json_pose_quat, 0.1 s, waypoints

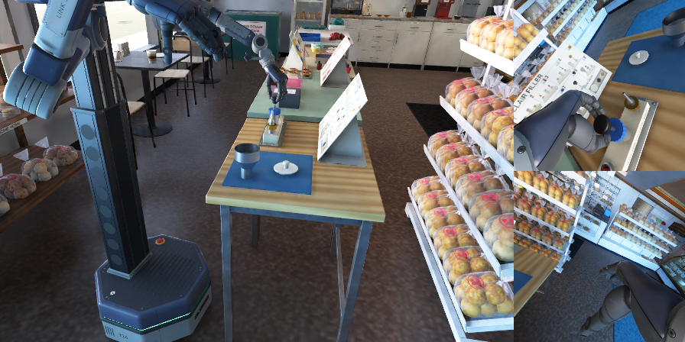R 492 -359 1322, 17 21 -96, 98 8 19, 96, tips 15 -12 123, 21 106 124, 4 106 125, -13 107 122, -28 104 102. L 426 459 998, 1 0 -100, -91 41 -1, 34, tips 15 -21 124, 25 -69 125, 6 -70 125, -10 -43 56, -22 -42 51. Base. Camera 849 -998 1460, -28 83 -48, 94 34 2
{"right": {"position": [0.492, -0.359, 1.322], "rotation": [0.009, -0.666, -0.733, -0.136], "gripper": 0.096, "thumb": [0.015, -0.012, 0.123], "index": [0.021, 0.106, 0.124], "middle": [0.004, 0.106, 0.125], "ring": [-0.013, 0.107, 0.122], "little": [-0.028, 0.104, 0.102]}, "left": {"position": [0.426, 0.459, 0.998], "rotation": [0.002, -0.542, 0.840, -0.003], "gripper": 0.034, "thumb": [0.015, -0.021, 0.124], "index": [0.025, -0.069, 0.125], "middle": [0.006, -0.070, 0.125], "ring": [-0.010, -0.043, 0.056], "little": [-0.022, -0.042, 0.051]}, "base": [0.000, 0.000, 0.000]}

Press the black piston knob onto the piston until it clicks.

{"right": {"position": [0.492, -0.359, 1.323], "rotation": [0.009, -0.666, -0.733, -0.137]}, "left": {"position": [0.425, 0.459, 0.997], "gripper": 0.038, "thumb": [0.015, -0.019, 0.124], "index": [0.025, -0.072, 0.125], "middle": [0.007, -0.073, 0.125], "little": [-0.021, -0.040, 0.052]}}
